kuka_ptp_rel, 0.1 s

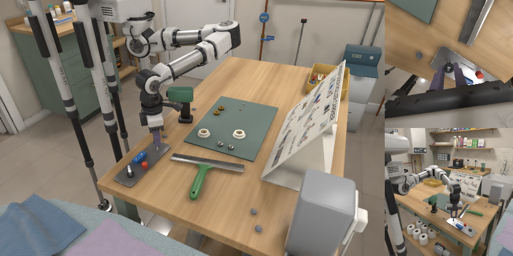R joints -15 98 96 130 87 80 22, 482 -281 51, 0 0 -100, 69 -72 0, 23. Torso joints 663. Base. Camera 964 -861 628, -41 70 -58, 88 48 -3

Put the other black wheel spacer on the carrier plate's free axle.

PTP_REL {A1 0.06, A2 -0.14, A3 0.32, A4 -0.04, A5 0.31, A6 -0.16, A7 -0.02}
GRIP(0.0)
